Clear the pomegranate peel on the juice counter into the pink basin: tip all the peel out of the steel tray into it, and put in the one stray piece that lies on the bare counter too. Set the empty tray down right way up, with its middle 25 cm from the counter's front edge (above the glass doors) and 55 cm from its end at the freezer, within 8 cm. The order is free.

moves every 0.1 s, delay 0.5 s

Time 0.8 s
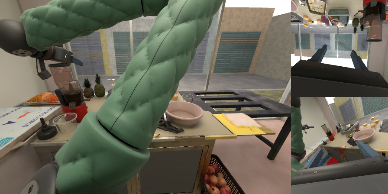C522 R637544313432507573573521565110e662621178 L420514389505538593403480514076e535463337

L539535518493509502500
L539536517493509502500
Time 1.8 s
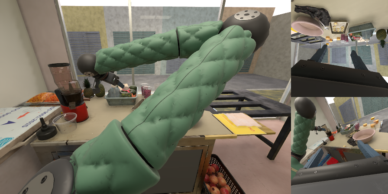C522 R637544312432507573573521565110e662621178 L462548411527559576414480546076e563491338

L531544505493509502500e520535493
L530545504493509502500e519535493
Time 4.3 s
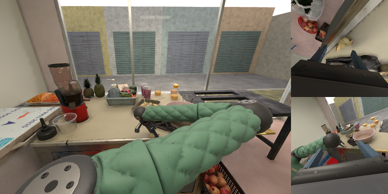C523 R637544312432507573573521565110e661621177 L515640418542588521456500590076e587553335

L498500501500501500500
L496501502500504500500
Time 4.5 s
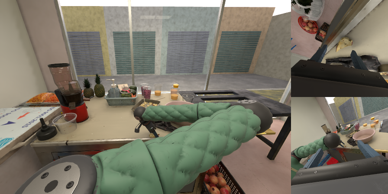C523 R637544312432507573573521565110e661621177 L515640418542588521456500590076e586553335

L495502503500506500500
L494503503500506500500
L495503503500506500497
L495502502500506500500
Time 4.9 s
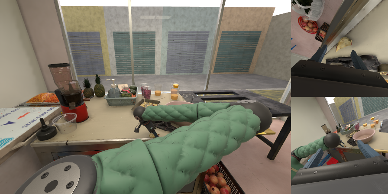C523 R637544312432507573573521565110e661621177 L515640418542588521456500590076e586553335

L495502502500506499497
L494502503500506499497
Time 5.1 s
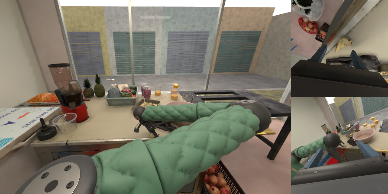C522 R637544312432507573573521565110e661621177 L515640418543588520458500591076e586554336

L494502503500506500500
L495502503500506500497
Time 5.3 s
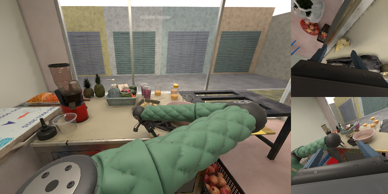C523 R637544312432507573573521565110e661621177 L514641419543588518462500593076e585555338

L496503502
L498504501500501500497
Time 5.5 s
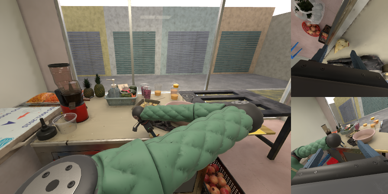C523 R637544312432507573573521565110e661621177 L513642419544588515467500594072e584557341

L499505500
L499505500500500500497
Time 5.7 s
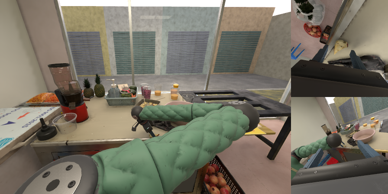C523 R637544312432507573573521565110e661621177 L512643420545588513471500596070e583558343

L499505500e500502500
L499505500500500500497
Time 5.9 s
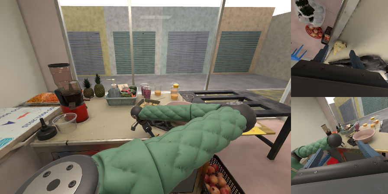C523 R637544312432507573573521565110e662621177 L511643420545588512475500597067e582558343

L498504500
L498505499
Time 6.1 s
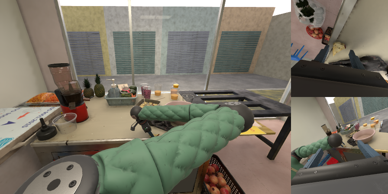C523 R637544312432507573573521565110e662621177 L511644421546588512475500597064e582559344

L499499500
hold
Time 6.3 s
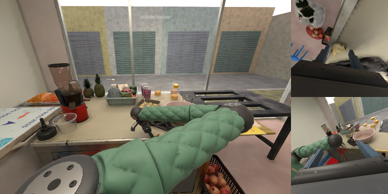C523 R637544312432507573573521565110e661621177 L511645421546588512475500597061e582560344

hold
hold
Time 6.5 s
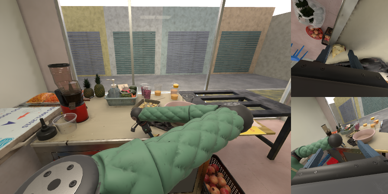C523 R637544312432507573573521565110e661621177 L511647421546588512475500597058e582560344

hold
hold
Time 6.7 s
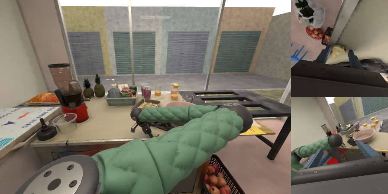C522 R637544312432507573573521565110e661621177 L511647421546588512475500597058e582561345

L499498500500500500497
hold
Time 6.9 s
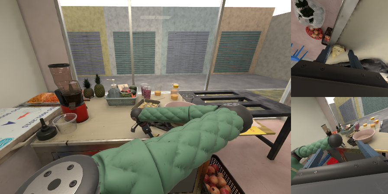C523 R637544312432507573573521565110e661621177 L511647421546588512475500597058e582561344

L499498500
L498499500500500500497
hold
L499499500500500500497
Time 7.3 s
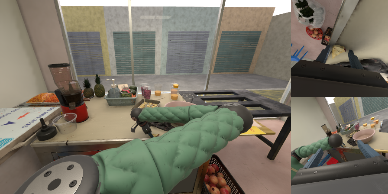C523 R637544312432507573573521565110e661621177 L511647421545588512475500597058e582561344

L499499500
L499499500500500499497
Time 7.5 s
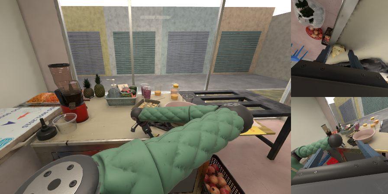C523 R637544312432507573573521565110e661621177 L511647421545588512475500597055e582560344

hold
L499499500500500500497
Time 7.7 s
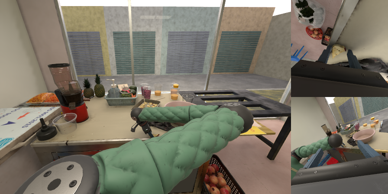C523 R637544312432507573573521565110e661621177 L511647421545588512475500597052e582560344

hold
L499499499500500500497
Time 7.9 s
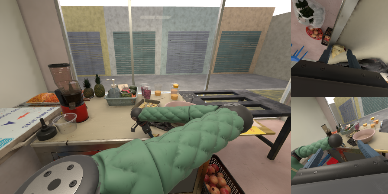C523 R637544312432507573573521565110e661621177 L511647421545588512475500597049e582560344

hold
L498498500
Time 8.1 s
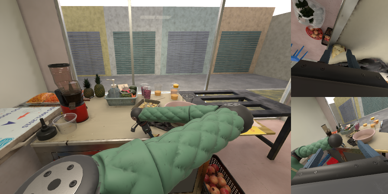C523 R637544312432507573573521565110e661621177 L511647421546588512475500597046e582560344

L498493500500500500497
L498486500
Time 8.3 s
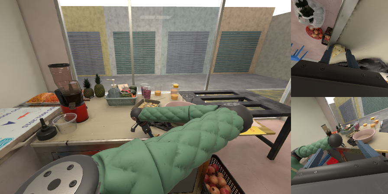C523 R637544312432507573573521565110e661621177 L511647421546588512475500597043e582560344

L499477500500500500497
L499471500
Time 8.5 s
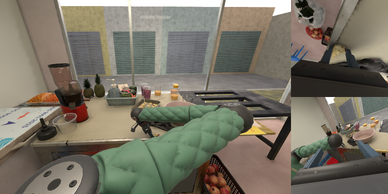C523 R637544312432507573573521565110e661621177 L511647421545588512475500597042e582560344

L499474500
L499481500500500500497
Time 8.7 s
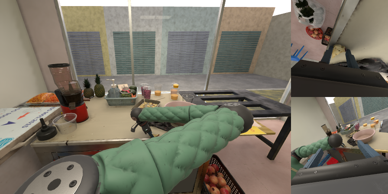C523 R637544312432507573573521565110e661621177 L511646421546588512475500597041e582560344

L499490500
L499496500
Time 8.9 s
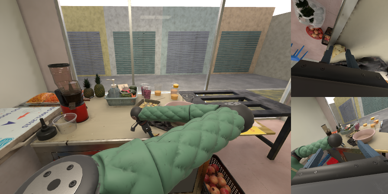C523 R637544312432507573573521565110e661621177 L511644420545588512475500597040e582559344

hold
hold
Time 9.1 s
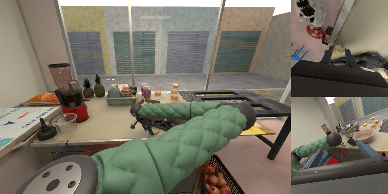C523 R637544312432507573573521565110e661621177 L511637421545588512475500597040e583554343

L501493503500500499500
L505486506500499499500e502490496
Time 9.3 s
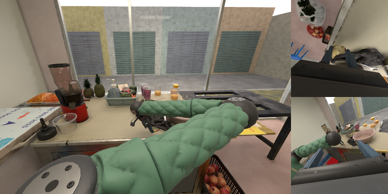C522 R637544312432507573573521565110e661621177 L511634421545588512475500597040e583554343

L513477511500498499500e503485492
L520472516500498499500e505483488
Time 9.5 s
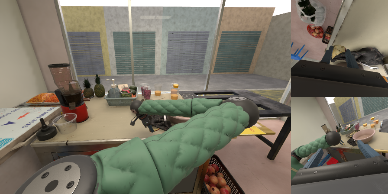C523 R637544312432507573573521565110e661621177 L511633421545588512475500597040e583553342

L528470522500497499500e505483486
L535469528500496499500
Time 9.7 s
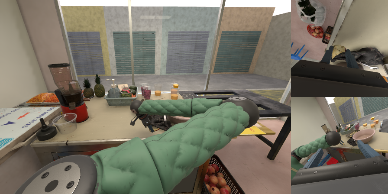C523 R637544312432507573573521565110e661621177 L511633421545588512475500597040e583553342

L539472532501496499500
L540476533501496499500
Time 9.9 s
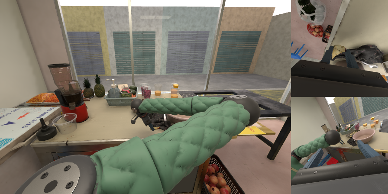C523 R637545312432507573573521565110e661622177 L514629423546588512474500597040e583549341

L541481534501496499500e502495494
L541485534501496499500e501497497
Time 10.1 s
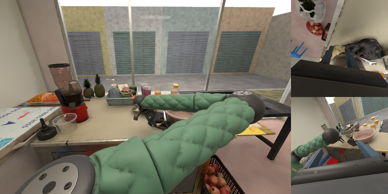C523 R637544312432507573573521565110e662621177 L519622427546588513472500596040e584544339

L542489534501496499500e500500500
L544494535500496498500
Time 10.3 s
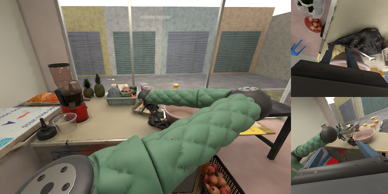C523 R637544312432507573573521565110e661621177 L528616434546588515469500595040e585541336

L544499536500496498500
L543505535501496499500
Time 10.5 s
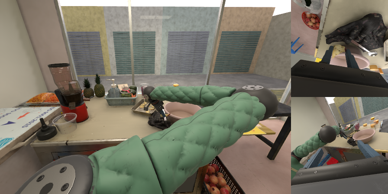C523 R637544312432507573573521565110e661621177 L534613439546587516467500595040e585540335

L543511535501496499500
L541518533501496499500
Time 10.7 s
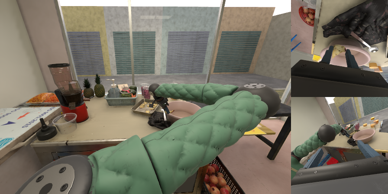C523 R637544312432507573573521565110e661621177 L545610448546587518464500593040e585538334

L536527531501496498500e495524516
L532535527501496498500e494525517
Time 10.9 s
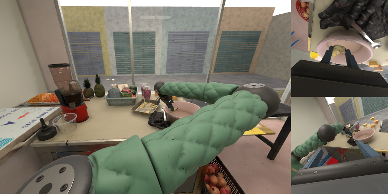C523 R637544312432507573573521565110e661621177 L553610454546587518462500593040e585538334

L525542522501496498500
L519547516501496499500
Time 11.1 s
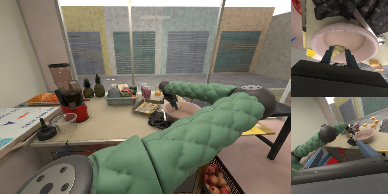C523 R637544312432507573573521565110e661621177 L562611461546587520460500592040e585540335

L511544510501496499500
L505538505501497499500
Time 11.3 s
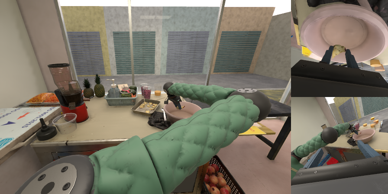C523 R636544312432507573573521565110e661621177 L571615468546586521457500590040e584544338

L500527502
L499518501500499499524
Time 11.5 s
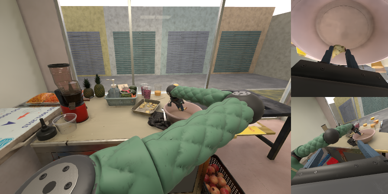C523 R636544312432507573573521565110e661621177 L577623473546586523455500589040e583547340

L497509500
hold
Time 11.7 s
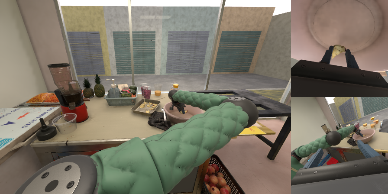C523 R636544312432507573573521565110e661621177 L581633476546585525452500588040e582553342

hold
L499499500
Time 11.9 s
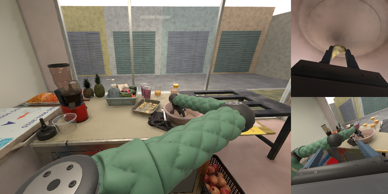C523 R636544312432507573573521565110e661621177 L582640477546585526451500587040e582558343

hold
hold
